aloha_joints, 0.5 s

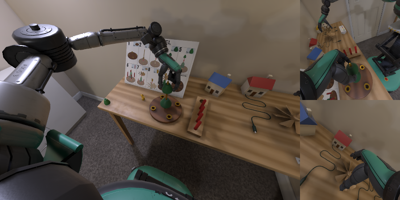R joints 101 75 -95 91 78 -52 20, 583 -419 132, 0 -1 -100, 100 0 0, 96, tips 15 -12 123, 21 106 124, 4 107 125, -13 107 122, -28 104 102. L joints 106 41 -102 82 140 -78 -49, 465 101 165, -41 1 -91, 0 100 1, 27, tips 15 -17 124, 15 -74 125, 6 -45 63, -10 -42 56, -22 -42 51. Torso joints 226. Base. Head 23 42. Camera 139 32 472, 58 29 -76, 38 -92 -6
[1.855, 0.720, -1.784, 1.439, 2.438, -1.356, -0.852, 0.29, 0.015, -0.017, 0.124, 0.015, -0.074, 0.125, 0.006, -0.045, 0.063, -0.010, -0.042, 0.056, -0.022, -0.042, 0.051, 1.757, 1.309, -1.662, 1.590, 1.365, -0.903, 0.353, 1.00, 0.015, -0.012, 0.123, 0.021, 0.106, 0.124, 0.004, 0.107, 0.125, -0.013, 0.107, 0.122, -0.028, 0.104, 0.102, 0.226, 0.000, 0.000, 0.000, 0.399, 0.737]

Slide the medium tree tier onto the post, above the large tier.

[1.757, 0.698, -1.831, 1.410, 2.409, -1.269, -0.939, 0.13, 0.016, -0.030, 0.122, 0.016, -0.060, 0.122, 0.006, -0.045, 0.063, -0.011, -0.042, 0.056, -0.021, -0.042, 0.052, 1.754, 1.308, -1.663, 1.588, 1.365, -0.900, 0.353, 1.00, 0.015, -0.012, 0.123, 0.021, 0.106, 0.124, 0.004, 0.106, 0.125, -0.013, 0.107, 0.122, -0.028, 0.104, 0.102, 0.227, 0.000, 0.000, 0.000, 0.398, 0.737]
